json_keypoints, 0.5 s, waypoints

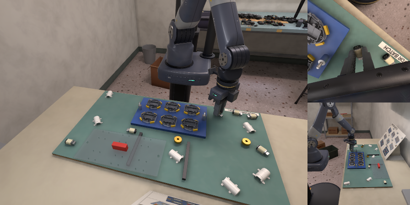R 410 213 33, 0 1 -100, -80 61 1, 17. Base. Camera 938 105 476, -74 -22 -63, -27 96 -3
{"arm": {"points": [410.6, 211.5, 152.7, 425.3, 201.6, 32.6, 395.4, 224.3, 32.9]}, "base": [0.0, 0.0, 0.000]}

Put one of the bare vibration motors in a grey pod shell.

{"arm": {"points": [418.6, 129.7, 187.5, 428.2, 129.3, 67.5, 408.4, 132.2, 67.6]}}
